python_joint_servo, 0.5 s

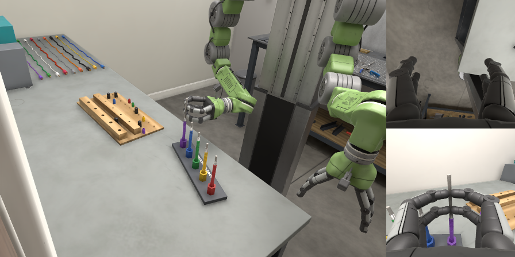R joints -61 -41 22 96 55 108 -22, 380 -173 176, 89 -46 1, -46 -89 0, 1, tips 18 -9 130, 18 8 130, -18 8 130, -18 -9 130. L joints 26 -16 72 55 122 145 -173, 452 376 176, 0 0 -100, 0 -100 0, 126, tips 18 74 147, 18 -74 147, -18 -74 147, -18 74 147. Torso joints 840. Base. Camera 1054 394 670, -67 -51 -54, -65 76 8
right.servo_j([-1.072, -0.714, 0.382, 1.679, 0.958, 1.883, -0.376])
right.gripper.move(0.001)
right.move_thumb(0.018, -0.009, 0.130)
right.move_index(0.018, 0.008, 0.130)
right.move_middle(-0.018, 0.008, 0.130)
right.move_ring(-0.018, -0.009, 0.130)
left.servo_j([0.448, -0.276, 1.259, 0.959, 2.133, 2.530, -3.027])
left.gripper.move(0.126)
left.move_thumb(0.018, 0.074, 0.147)
left.move_index(0.018, -0.074, 0.147)
left.move_middle(-0.018, -0.074, 0.147)
left.move_ring(-0.018, 0.074, 0.147)
torso.move(0.840)
base.move(0.000, 0.000, 0.000)

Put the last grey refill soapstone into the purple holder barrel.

right.servo_j([-1.071, -0.714, 0.381, 1.677, 0.963, 1.879, -0.372])
right.move_thumb(0.018, -0.009, 0.131)
right.move_index(0.018, 0.007, 0.130)
right.move_middle(-0.018, 0.007, 0.130)
right.move_ring(-0.018, -0.008, 0.130)
